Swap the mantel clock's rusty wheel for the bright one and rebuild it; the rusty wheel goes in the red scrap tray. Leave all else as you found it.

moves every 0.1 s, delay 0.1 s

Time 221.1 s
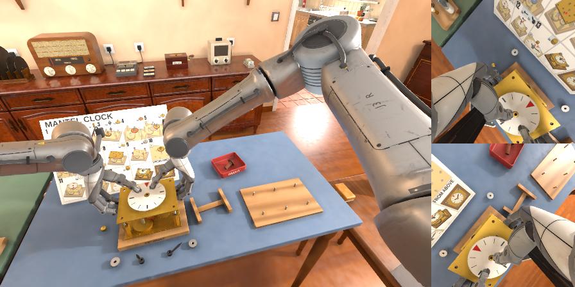C538 R463630353434570474568571519060t512513634i525589635m506589635r488589631e552529342 L438630346570571509569430516060t512488634i525411635m506411635r489410631e370546278

R501504499 L502504499
R501501499
hold
hold
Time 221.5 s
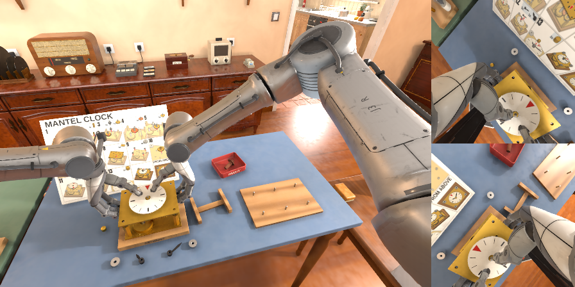C538 R463633353434570474568571519060t512513634i525589636m506589635r488589631e552531342 L438633346570571510569430516060t512488634i525411635m506411635r489410631e370548278

Rr501498500
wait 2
R501498499500500500500i500496499 Lr500503500
R501499499499500500500 L502498499499500501500
R501500499 L502500499
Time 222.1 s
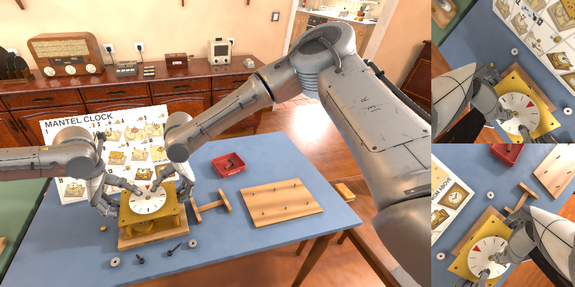C538 R463633353434570474568571519060t512513634i525588635m506589635r489589631e552531342 L438633346570571510569430516060t512488634i525411635m506411635r489410631e370547278

R501501499e496501500 L502501499
R501503499 L502502499
R501503499i499497501 L502503499i499504500
R501504498 L502504499
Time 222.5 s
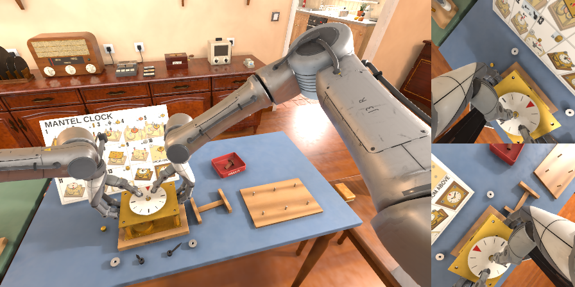C538 R463634353433570474568571518059t512513634i525588635m506589635r489589631e551532342 L438634346569571509570430517060t512488634i525411635m506411635r489411631e370548279

R501504499 L502503500
R501504499i500496500 L502503499
R501503498 L502502499i500504500
Rr499497500
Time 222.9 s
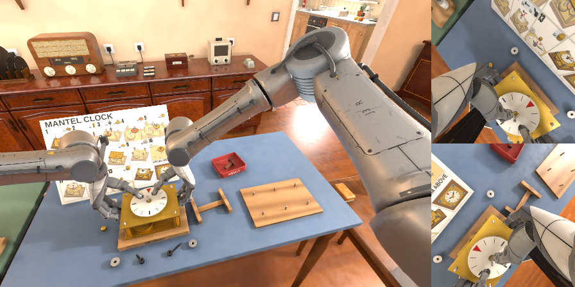C538 R463637353434570474568571519060t512513634i525589636m506589635r489590631e550533342 L438637346569571509570430517060t512488634i524411635m506411635r489411631e371550279

hold
Rr499498500
L501498499i500504500
hold
Lr500502500
Rr500499500 L502498499
R501500499 L502500499
R501502499r501499499 L501502499
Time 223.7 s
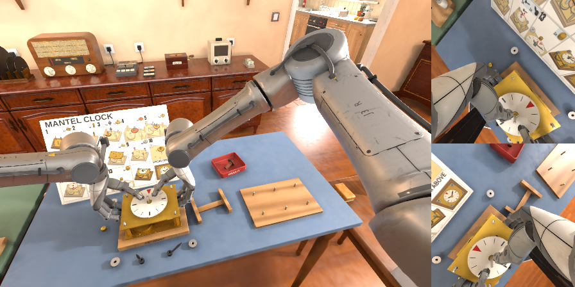C538 R463638353434570474568571519060t512513634i525589635m506589635r488589631e550534343 L438638346569571509570430517060t512488634i525412635m506411635r489411631e371550280

R506502501 L496502497
R511501502r500501500 L491500496i500502500r500499500
R517499503i500501500 L485498494i500499500
R519496504i500503500 L483495494i500497500e493494491
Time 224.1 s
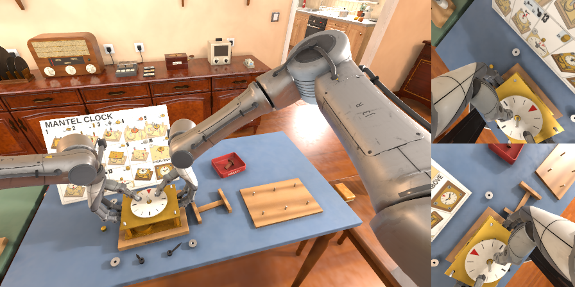C538 R465639354434570474568571519058t512513634i525585635m506589635r489589631e552534343 L435639346569571509570430517059t512488634i525415635m506411635r489412631e370551279

R519486504 L483487494r500499500
R516479503 L487479495i500498500
R510483501 L492482497
hold
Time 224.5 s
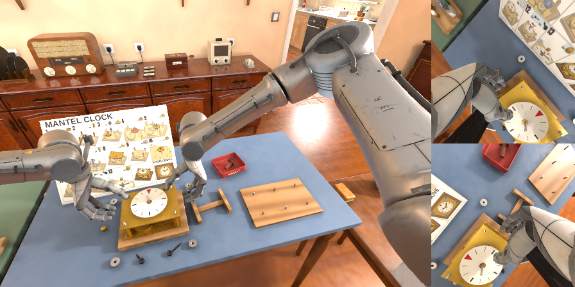C538 R472633356433570474568571519059t512513634i525588635m506589635r488589631e559531342 L428633344569571509570430517060t512488634i525412635m506411635r489411631e366547274

L500499500500501500500
hold
hold
hold
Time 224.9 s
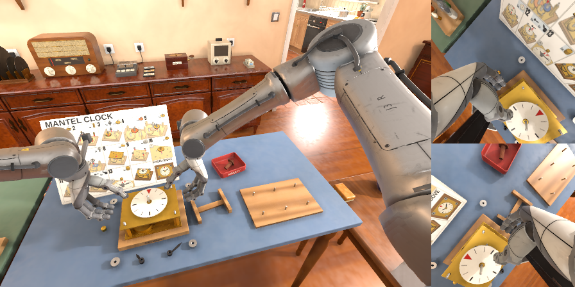C538 R472633356434570474568571519060t512513634i525588635m506589635r488589631e560530342 L428633344569571509570430516060t512488634i525412635m506411635r489411631e366546273

hold
L502499499
L502499499
hold
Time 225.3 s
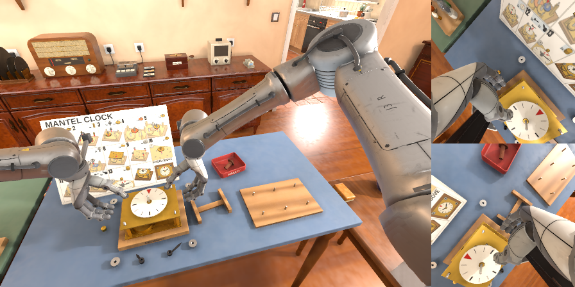C538 R472633356434570474568571519060t512513634i525588635m506589635r488589631e560530342 L428633344569571509570430516060t512488634i525412635m506411635r489411631e366546273

hold
R503487500502491497500 L498487499500508504500
R506477502504481493500 L495477498500518508500
R509477503508468489500e485483496 L493477498501531513500
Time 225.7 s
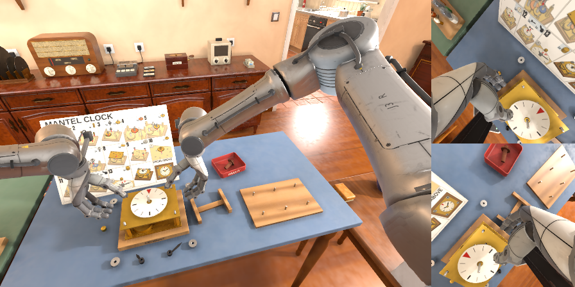C538 R473630356438572470568569526060t512513634i525588635m506589635r488589631e560529342 L428630343567574504573433511060t512488634i525412635m506411635r489411631e366545273

R510486502511458486500e479486496 L492486498503541517500
R509491502515453486500e480487496 L491491498506546519500
R510493502518452489500e488488496 L491494496509547518500
R512494500520451492500e499488496 L491494494512547516500
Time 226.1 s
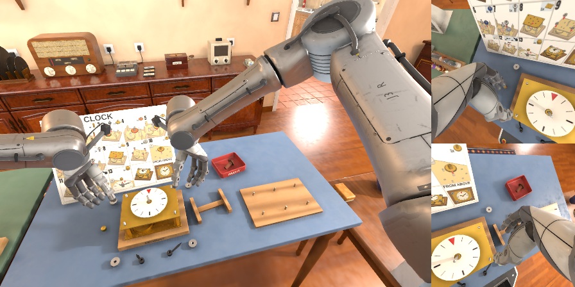C538 R478625357475587458549549572060t512513634i525588635m506589635r488589631e554522340 L423625342542588476579452462060t512488634i525412635m506411635r489411631e369539276

R513495498520451495500e511491497 L491494492515547514500
R514495497521451499500e525497498 L490494492517547511500
R515496497520452503500e541506500 L489496491518547508500
R516497497519452507500e557516500 L488497490519546504500
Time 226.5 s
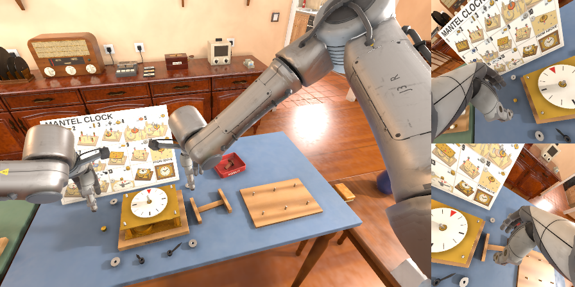C538 R485623358504598479489521597060t512513634i525588635m506589635r488589631e558517338 L417623340507598480541479411060t512488634i525412635m506411635r489411631e364537269

R517497498517455509500e564523497 L489497490519543501500
R513499497510471507500e545518496 L493498492513528499500
R507500498503488504500 L497499496
R501501499 L499500499501502499500
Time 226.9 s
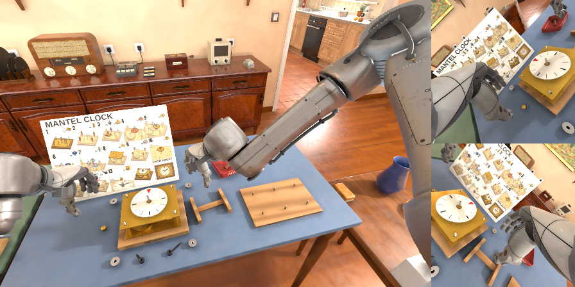C538 R489622359501600501441500581060t512513634i525588635m506589635r488589631e579523337 L412622338499600500493500400060t512488634i525412635m506411635r489411631e354540251

hold
hold
L501498499
Lt499502501i499496501m500505498r500501500
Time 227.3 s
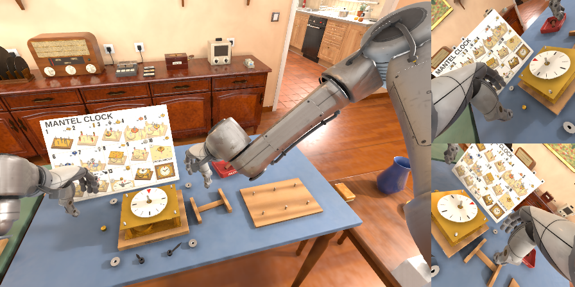C538 R489622359500600500441500581060t512513634i525588635m506589635r488589631e581524337 L412622338500600500492500400060t512488634i525412635m506411635r489411631e354540250

Lt499509501i497488501m499520488r499517495
Lt497517500i494482500m499535470r499535479
Lt497519498i493482498m500535457r500542454
Lm501520459r502528451
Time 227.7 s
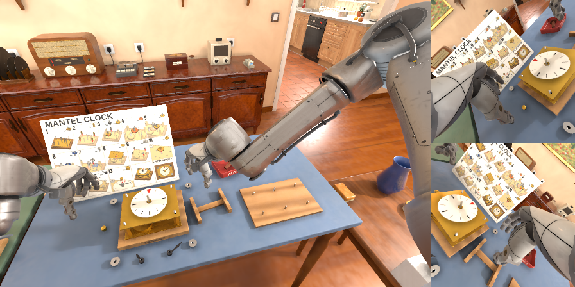C538 R489622359500600500441500581060t512513634i525588635m506589635r488589631e581524337 L412622338500600500493500400066t510500635i520396636m506440614r487438618e354540250

Lm500507476
Lm501501491
Lt500501500i500499500m500500497r500500494
R501499499 Lm501500498r500499495
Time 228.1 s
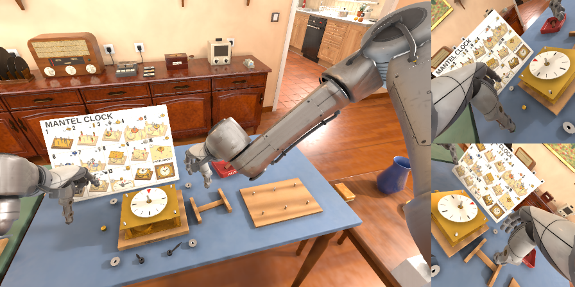C538 R489622359500600500441500581060t512513634i525588635m506589635r488589631e581524337 L412622338500600500493500400073t509510633i517388634m506453582r489457576e354540250

hold
Rt499497501i499504501m500495499r500499500
Rt498491501i497512501m499478488r500483495
Rt497483500i494519500m499463469r500460475
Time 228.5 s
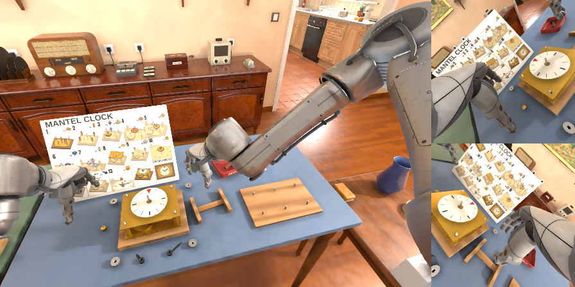C538 R489622359500600500441500581061t512511634i524591636m506586634r488588631e581524337 L412622338500600500493500400073t509510633i517389635m507453580r489456571e354540250

Rt497481499i493518498m500466452r500458454
Rt498486498m501481460r499474453
Rr501493467
Ri499502499m501499492
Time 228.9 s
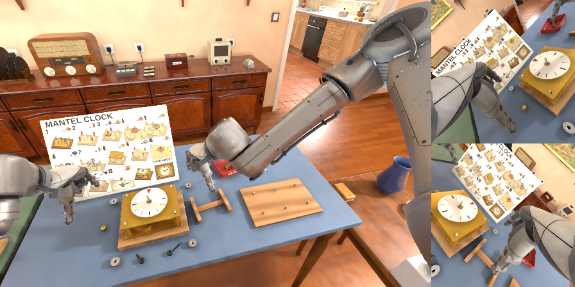C538 R489622359500600500441500581072t509491633i517610635m506547585r488543582e581524337 L412622338500600500493500400073t509510633i517389635m507453580r489456571e354540250

Rr501500494
R500499500t501504501i500499501r500500497 L501499500t501497501i500502501
R496495507500495500500t501508501i500496500 L501495508500504500500t501493501i500506501
R492495515501489500500t502511501i500493500 L500495517501511500500t502490501i500509501
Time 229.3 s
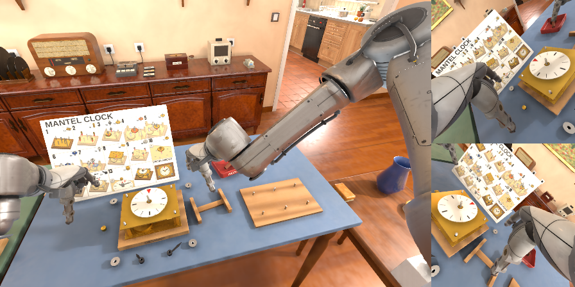C538 R489622359500600500440500580070t509492633i516609635m507547580r489543572e580524337 L412622338500600500492500400071t509509633i517390635m507453580r489456571e354540250

R486510526501478501500t502511500i500491500 L499510529501522500500t502489500i500510500e509495521
R483527533501470501500t502510500i500490500 L499528536501531499500t502491500i500510500e516496535
R485529530501472502500t502510500i500490500 L499528533501528499500t501491500i499510500
R490521521501479502500t502510500i500489500 L500520523501520499500t501491500i499510500
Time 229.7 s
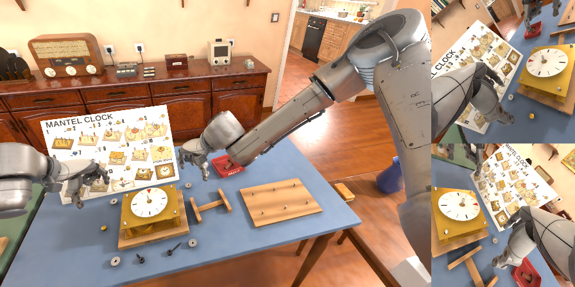C538 R483628371500600501417499556050t511506634i516597635m507547580r489543571e576526339 L412629351501600500459501409051t511495634i517403636m507453580r489456571e358539259

R493515513500484502500t502511500i500489500 L502516514501516499500t502490500i500510500
R494513511500486501500t502510500i500489500 L502514514502514500500t501491500i500510500e542468547
R493515513501486501500t502509500i500489500 L499513518503513501500t501491500i500510500e557464556
R493521516501483501500t501508500i500495500 L497516520503516501500t501492500i500505500e549487549
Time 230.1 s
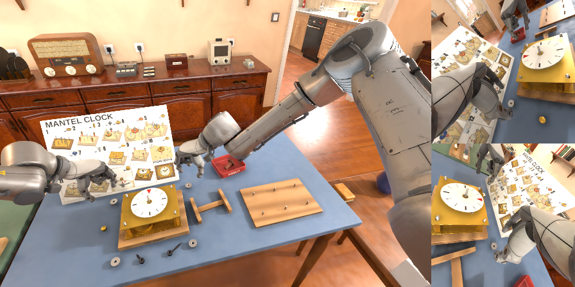C538 R479635377498600500407498536030t513518634i516583635m507547580r489543571e569531342 L412636359502600502440503420034t513484634i516416636m507453580r489456571e369530274

R492526516500479501500i500495500 L499524515500521500500t501493500i500506500e531518537
R492527512500481501500t500509498i501487497m500500499r500500499 L499530508499520500500t500499499i501508498e514537525
R495526505501488501500t500498500i500499500m500501500r501500500 L499529502499513499500t501480495i503527493m500500498r500500498e504538514
R500520500501494501500t500499500i500501500r500500501 L500522498500506499500t500499500i500501500m499500500r500501500e499530506
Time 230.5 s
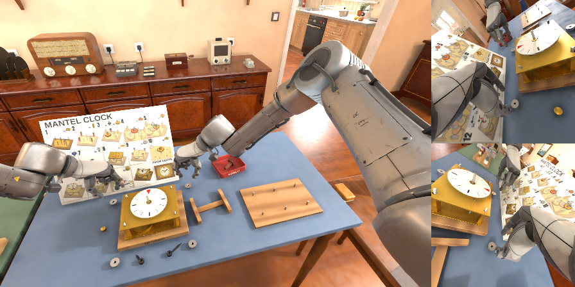C538 R476646382497600500401497510016t515527633i517572634m507547579r489543571e558538343 L411646364502600502421503439022t514477634i517426635m507453580r489456571e383532288

R501509498i499505501m500500501r500500501 Lt500498500i500499501e499517503
L502501498t498508502i498486503m500500501r500500501
hold
hold
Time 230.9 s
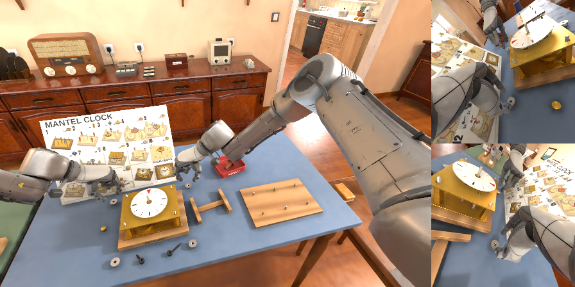C538 R476650383496600500400496506021t514525634i516576635m507547580r489543572e557544344 L411650364503600502419504442018t515474634i517427635m507453580r489457571e382539289

hold
R501499499
L501499499
hold
R501503498t500501500 L500503499t500499500
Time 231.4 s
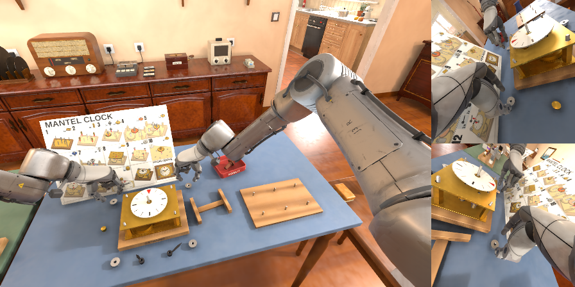C538 R476650383496600500400496506021t514525634i516576635m507547580r489543572e557544344 L411650364503600502419504441021t514476634i516424635m507453580r489457571e382539289

R502512498t501509499i501492499m500500498r500500498 L500512499e499519503
R502518498t500501500i500499500m499500500r500500499 L500518498e497524501
R501517498t500509498i501491498m500500498r500500498 L499517498e497524501
R500511498500500500500t499496501i499504501m500500501r500500501 L500511498500500500500e499517501
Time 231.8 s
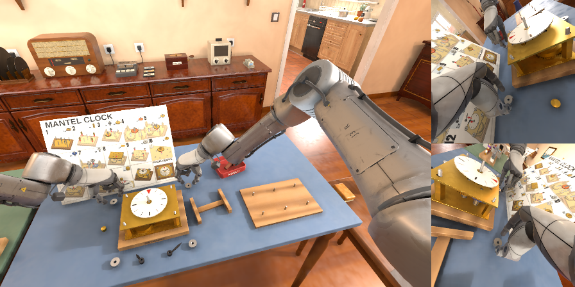C538 R476655383496600500400496507014t515529633i517572635m507547579r489543570e557548345 L411655364503600502419504441020t514475634i516424635m507453580r489457571e381544289

R501504498 L500504499
R501501498
hold
hold
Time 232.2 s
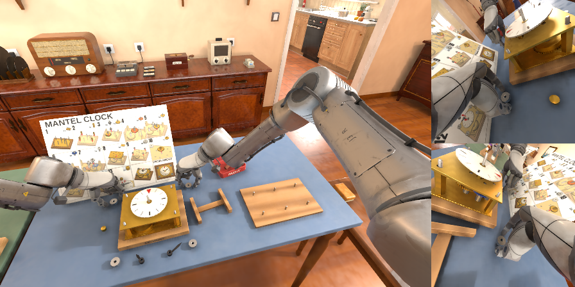C538 R476657382496600500400496507019t515526634i516575636m507547580r489543571e557550345 L411657364503600502419504441020t514475634i516424635m507453580r489457571e380547289

hold
hold
L501500499
Rt500499500
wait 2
L500500499
Rt500501500i500498500 Lt500499500i500501500
Rt501505500i500494500 Lt501496500i500504500
Rt501508500i500491500 Lt501492500i500508500e501505501
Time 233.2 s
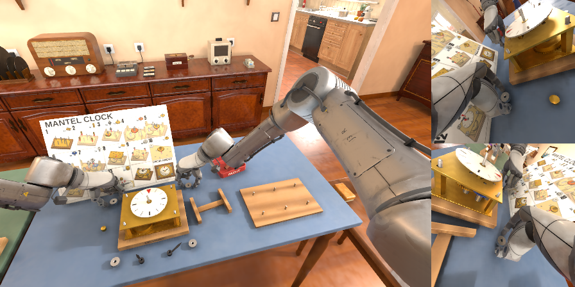C538 R476658382496600500400496507019t515526634i516575636m507547580r489543571e557550345 L411658364503600502419504441020t514474634i516424635m507453580r489457571e380547289

Rt502511500i501489500 Lt502489500i501510500
Rt502509500i501494500 Lt501494500i501506500e499508500
Rt500501499i501496499 Lt500495499i500505499
Rt500507497i501490496m500500498r500500498 Lt501489496i501511496m500500497r500500497e499509500
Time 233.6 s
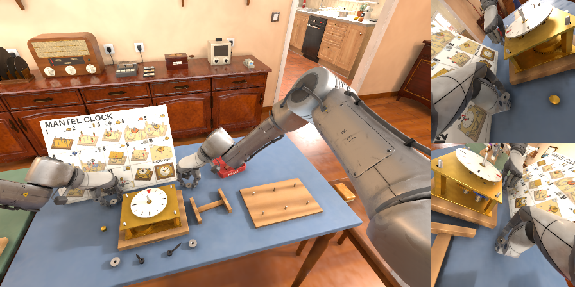C538 R476658382496600500400496507009t516533635i517568637m507547580r489543571e557551345 L411658364503600502419503441010t515468635i517431636m507453580r489457571e379548288

Rt501514495i502483494m500500496r500500497 L501500499t501484494i502516494
R501498500t501517495i502483494r500500497 Lt501484495m500500496r500500497e499509500
R501496500t502518495m500500497r500500497 L501497499t501483495m500500497r500500497
R501493499t502518495m500500497r500500497 L500493499t501483495m500500497r500500497e498502498
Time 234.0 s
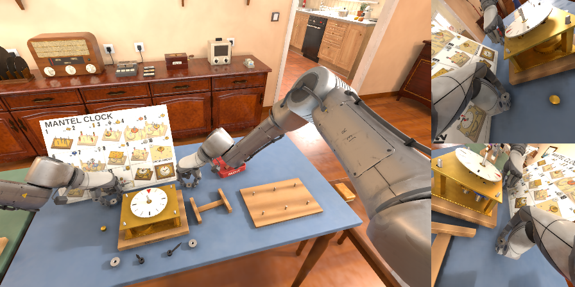C538 R476657382496600500400496507008t515532634i517566635m507547577r489544568e557550345 L411658364503600502419503441008t516467634i517433635m507453576r489456568e378549287

R501489498t502518495m500500497r500500497 L501488499t501483495i502515495m500500497r500500497e498499498
R501485498t502518495m500500497r500500497 L500485499t501483495m500500497r500499497e499494498
R501488499t502518495m500500497r500501497 L500488499t501483495m500500497r500499497e501497501
Rt502518495m500500497r500501497 Lt501483495m500500497r500499497
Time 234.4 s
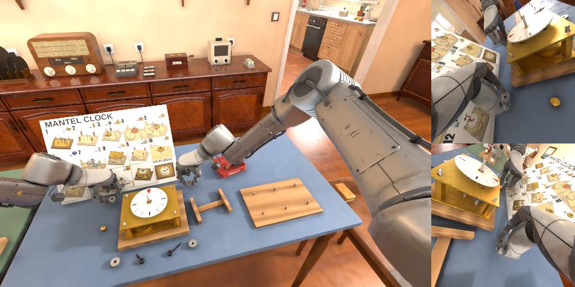C538 R476653382496600500400496507008t516532634i517566635m507547573r489544564e558547344 L411653364503600502419504441008t516467634i517433635m507453572r489456564e376548285

Rt502518495m500500497r500501497 L501499499t501483495m500500497
Rt502518495m500500497r500501498 Lt501483495m500499497r500499498
R500497499500498500500t502517495m500501497 L501497499500498500500t501484495
R500482499500486500500t502517495r500502499 L501485498500485500500t501484495r499498499
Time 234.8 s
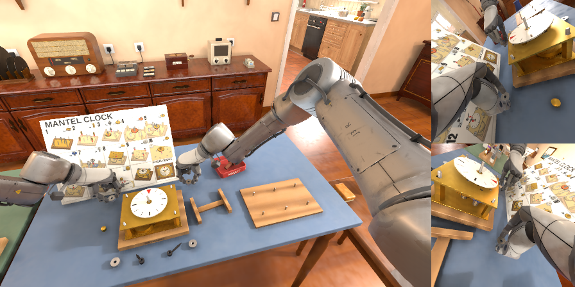C538 R476653382496600500400496506008t516532634i517566635m507547569r489545561e557546344 L411653364503600502419504441008t516467634i517433635m507452569r489455561e376547285

R500464499500470500500t502517495e481489499 L501470499500469500500t501484495
R498450497500455500500t502518495e480499499 L500459498500455500500t501483495
R499448494500447499500t502518495e475516501 L502457497500449501500t501484495
R494454486499444499500t502517495e464524499 L506458497500446501500t501484495
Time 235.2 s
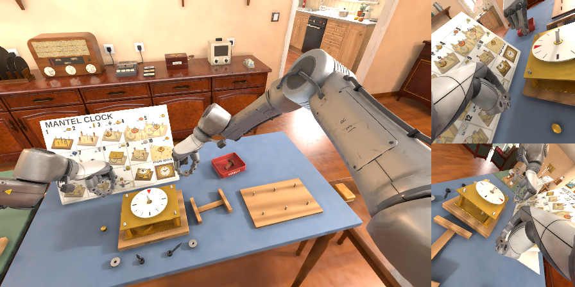C538 R475638382496600500408496460009t516532634i517566635m507548568r489547560e553542344 L411641364502600503456503410009t516467634i517433635m507452568r488453560e371539278

R487464476499443498500t502517495e449525496 L512461496500445501500t501484495
R479480466499445498500t502517495e441525492 L522470491500445501500t501484495
R476495461499449498500t502518495 L531479487500446501500t501484495
R482510469499458499500t502518495 L538491484500446501500t501484495
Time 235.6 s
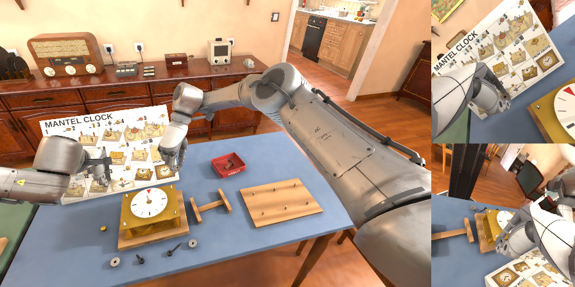C538 R469626372498600498464497407009t516532634i517566635m507548568r489547560e537548343 L417627362500600503532503405009t516467634i517433635m507452568r488453560e372531277

R490518481499468499500t502518495 L539500484499447502500t501484495e553505549
R498515491499482499500t502517495 L530511488498455502500t501484495e550512543
Rt502517495 L519517493498466502500t501484495e541517533
Rt502518495 L509514496499480502500t501484495
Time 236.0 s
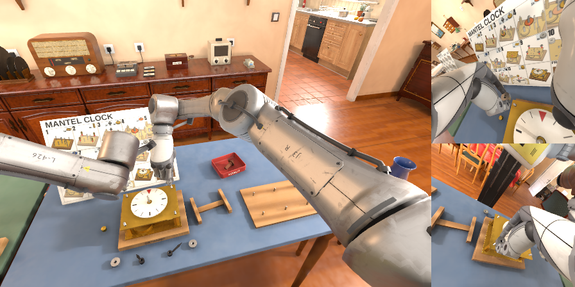C538 R465631365499600496502496400009t516532634i517566635m507548568r489547560e520556338 L429629356499600502585502447009t516467634i517433635m507452568r488453560e389531293

R500498497t502518495 Lt501484495
Rt502518495 Lt501484495
Rt502518494 Lt501484495
Rt502518494 Lt501484495
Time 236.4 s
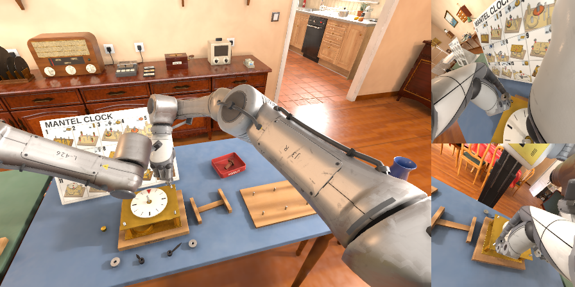C538 R465631365500600496502496400009t516532634i517566635m507548568r489547560e520557338 L430631356497600502590503457009t516467634i517433635m507452568r488453560e395534298

Rt502518495 L501500500t501484495
Rt502517495 Lt501484495
Rt502517495 Lt501484495
Rt502517495 Lt501484495
Rt502517495 Lt501484495
R502499498t502517495 Lt501484495
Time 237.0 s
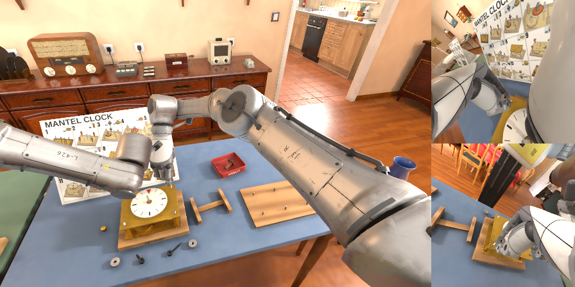C538 R465631365500600496502496400008t516532634i517566635m507548568r489547560e520557338 L430631356497600501590504457009t516467634i517433635m507452568r488453560e395535298

Rt502517495 Lt501484495
R502499497t502517495 Lt501484495
R502499497t502517495 Lt501484495
Rt502517495 Lt501484495
R502499498500499500500t502518495 Lt501484495
R502502498t502518495 L500501499t501484495
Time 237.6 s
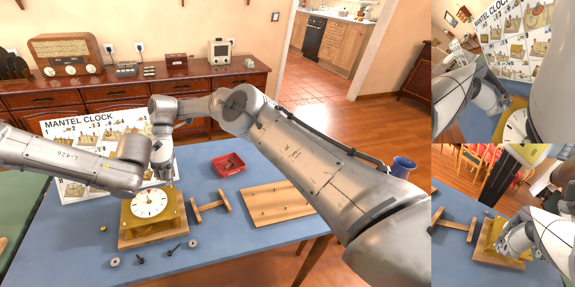C538 R465631365500600496502496400008t516532634i517566635m507548568r489547560e520556338 L430631356497600501590504457009t516467634i517433635m507452568r488453560e395535298

R502507496t502517495 L500506498500499500500t501484495
R502510496t502517495 L500509498t501484495
R502509497t502518495 L500509498t501484495
R502506498t502518495 L500506499t501484495
